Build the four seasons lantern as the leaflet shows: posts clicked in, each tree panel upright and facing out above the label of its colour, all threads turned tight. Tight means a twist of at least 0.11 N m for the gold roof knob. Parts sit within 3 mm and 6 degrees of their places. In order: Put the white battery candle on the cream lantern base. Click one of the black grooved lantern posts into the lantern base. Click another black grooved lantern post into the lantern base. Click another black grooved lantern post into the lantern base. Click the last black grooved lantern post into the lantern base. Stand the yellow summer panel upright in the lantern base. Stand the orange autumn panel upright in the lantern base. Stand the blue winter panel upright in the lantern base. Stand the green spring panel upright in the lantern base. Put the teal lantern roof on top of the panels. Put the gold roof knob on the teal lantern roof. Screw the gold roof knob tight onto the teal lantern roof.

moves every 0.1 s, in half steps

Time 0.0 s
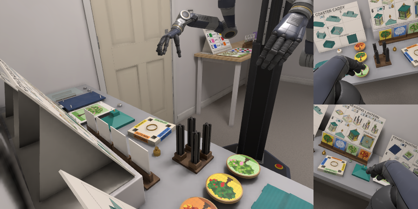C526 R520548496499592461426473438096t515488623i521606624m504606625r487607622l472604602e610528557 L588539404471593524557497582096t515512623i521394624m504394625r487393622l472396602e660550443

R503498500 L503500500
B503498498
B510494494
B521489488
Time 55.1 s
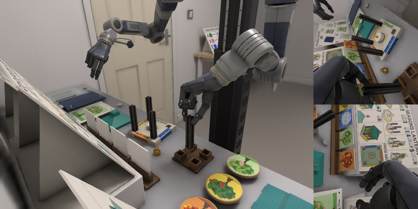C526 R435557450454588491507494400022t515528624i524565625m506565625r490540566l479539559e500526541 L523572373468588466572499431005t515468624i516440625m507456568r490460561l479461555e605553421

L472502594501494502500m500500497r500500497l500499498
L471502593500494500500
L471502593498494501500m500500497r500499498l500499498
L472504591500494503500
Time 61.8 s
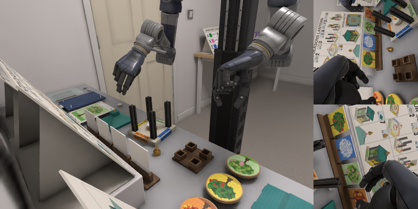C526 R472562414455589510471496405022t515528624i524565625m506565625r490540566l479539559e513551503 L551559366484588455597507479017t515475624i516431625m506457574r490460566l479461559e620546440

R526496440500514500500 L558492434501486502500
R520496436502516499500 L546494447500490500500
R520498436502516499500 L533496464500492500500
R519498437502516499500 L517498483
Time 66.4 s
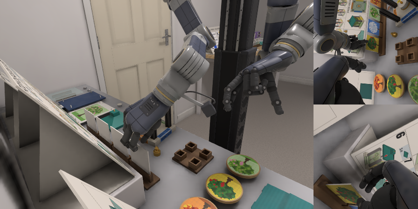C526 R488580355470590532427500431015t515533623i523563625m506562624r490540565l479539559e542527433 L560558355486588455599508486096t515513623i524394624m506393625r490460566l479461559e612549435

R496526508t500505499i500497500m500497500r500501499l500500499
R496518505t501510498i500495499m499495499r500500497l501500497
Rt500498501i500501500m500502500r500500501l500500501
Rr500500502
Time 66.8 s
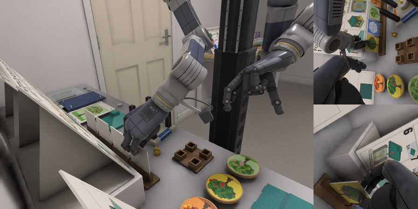C526 R488583355470590532427500431009t516536623i523561624m506561624r490540565l479539558e541528433 L560558355486588455599508486096t515513623i524394624m506393625r490460566l479461559e612549435

Rr500500502l500500502
hold
Rt500503501i500497501m500496501 Lt500492501i500508501m500509500
R501500504 Lt500488501i500512501m500513500
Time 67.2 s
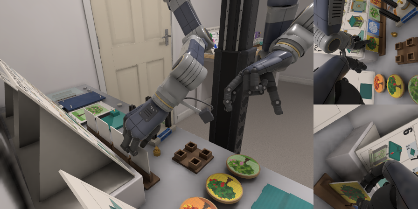C526 R488583355470590532427500431014t515532624i524562626m506562626r490540566l479539559e541528433 L560558355486588455599508486094t515508624i523399625m506398625r490460566l479461559e612549435

Rt500504500i500496500m500495500e505496496 Lt500487501i500513500m500512500
R500500503t500505500i500494500m500494500 Lt500487500i500511500m500512500
Rt500505500i500494500m500494500 Lt500487500i500512500m500512500
Ri500494500m500494500 Lt500488500i500513500m500512500
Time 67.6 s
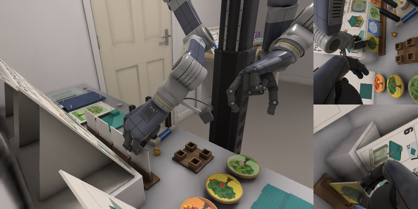C526 R488583355470590532427500431002t515538625i524556626m506555626r490540566l479539559e542527433 L560558355486588455599508486062t515492624i523415625m506414625r490460566l479461559e612549435

Rt500505500i500494500m500495500 Lt500488500i500512500m500512500
Rt500503499i500498499m500498499 Lt500489500i500512500m500512500
Rt500508497i499496498m499497498r500500499l500500499 Lt500490500i500512500m500512500
Rt501514494i498494496m499494496r500500497l501500497 Lt500491500i500507500m500511500
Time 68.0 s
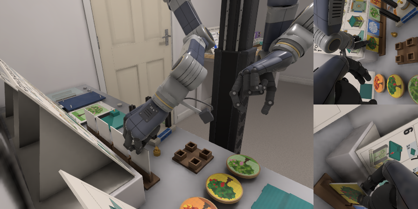C526 R488583355470590532427500431000t515538625i523552626m506553625r490540565l479539559e542527433 L560558355486588455599508486034t515479624i524431625m506429625r490460566l479461559e612549435

R500488503t502516494 Lt500492500i500505500m500505500
R500466503t502517494i499493496m500493497r500500497 Lt500497500i500503500m500504500
R502438503500488500500r500500497l501500498 Lt500497500
R504412505500468500500t501515495l500500498 Lt500498499i500502499m500503499
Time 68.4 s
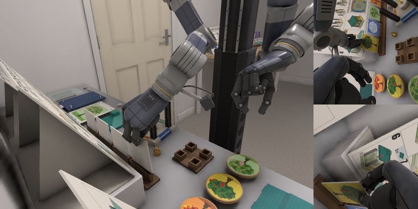C526 R488574355468590530432500426000t516540624i525553625m507553626r490540562l479539556e544527434 L560558355486588455599508486024t515473624i523434625m506434625r490460566l479461559e612549435

R503402510500452500500m499492496r500500497l500500498 Lt500498500i500501500m500501500
R501402522500442500500i497492497r500500497l500500498e534512530 Lt501496499i500502499m500502499
R498418541500438500500 Lt501492498i500504499m500504499r500499498l500500498
R494440563500436500500r500501498l500501498 Lt500500501i500499500m500499500r500500501l500500501
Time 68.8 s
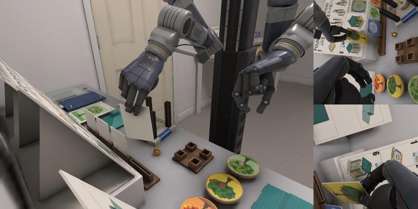C526 R488554361459590513471500404000t515540624i524553625m507553626r491540559l479539553e551531441 L560558355486588455599508486015t516467623i523438624m506437624r490460565l479461558e612549435

R493464586503436500500 Lt500503501m500498501r500500501l500500501
R490482603501436502500
R490492613500438500500r499501499l500501499 Lt500502500
R490498616502438499500e457546560
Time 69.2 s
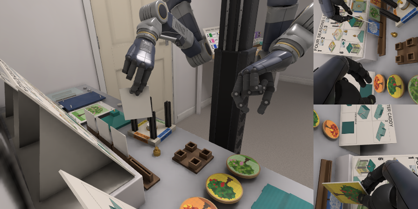C526 R486550382456590491518499402000t515540624i523553625m507553626r490541557l478541552e546543456 L560558355486588455599508486022t515472624i523435625m506435625r490460566l479461560e612549435

R490500616502440499500e455536550
R491502615502440499500t502515494r500501499l500501499e453528541
R490502613502440499500e455518527
R490502613503440498500e459508508
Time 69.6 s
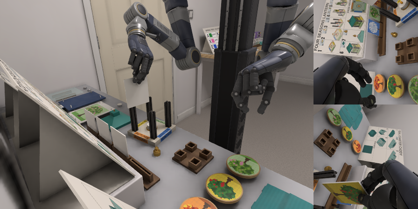C526 R485550406464589472561500420000t516540624i524553625m507553625r490542556l478542551e537550467 L560558355486588455599508486022t515472624i523435625m506435625r490460566l479461560e612550435

R492502595503450498500e465504496
R493502559503470498500e472502498
R493500535503482500500e465508513
R494500529503486500500e455514540
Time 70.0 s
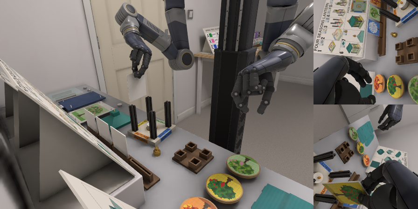C526 R484549417470589465577501436000t516540624i524553625m507553625r490542556l478542551e529551469 L560558355486588455599508486022t515472624i523435625m506435625r490460566l479461560e612549435

R499504526503490498500e463512544
R503506515
hold
hold
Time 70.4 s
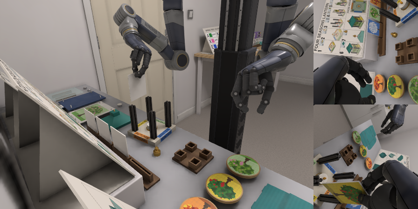C526 R484550420473590465579500439000t516540624i524553625m507553625r490542556l478542551e525552475 L560558356487588455599508486022t515472624i523435625m506435625r490460566l479461560e612549435

hold
hold
hold
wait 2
R504502502497496500500
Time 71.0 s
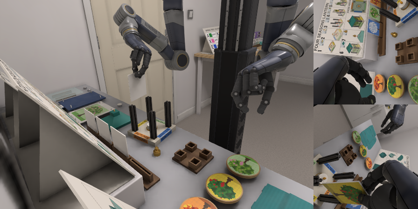C526 R484550420473590465579500439000t516540624i524553625m507553625r490542556l478542551e525552475 L560558355487588455599508486022t515472624i523435625m506435625r490460566l479461560e612549435

R505506504493494497500
R505508504493494497500
R505508504494494499500
R502510503494496499500
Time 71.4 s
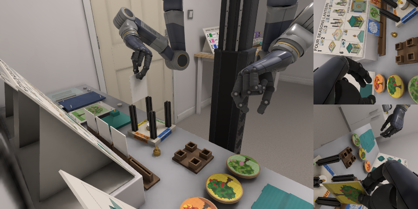C526 R485552420476588460582497443000t516540624i524553625m507553625r490542556l478542551e525553478 L560558355486588455599508486022t515472624i523435625m506435625r490460566l479461560e612549435

R502514503497498500500
R501514502
R501514502
hold
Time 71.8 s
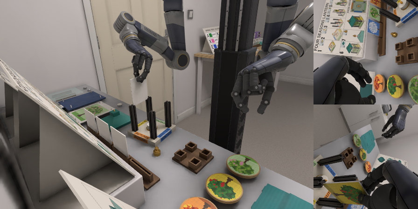C526 R485555420476588459582496443000t516540624i524553625m507553625r490542556l478542551e526553482 L560558355487588455599508486022t515472624i523435625m506435625r490460566l479461560e612549435

hold
hold
R501518502
R501538502
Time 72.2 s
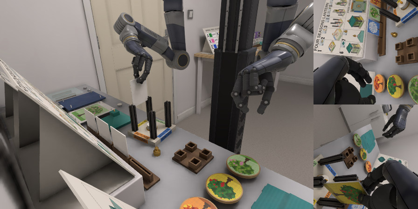C526 R485557420476588459582496443000t516540624i524553625m507553625r490542556l478542551e527553484 L560558355487588455599508486022t515472624i523435625m506435625r490460566l479461560e612549435

R502550503
R502558503
R501562502
R501560502
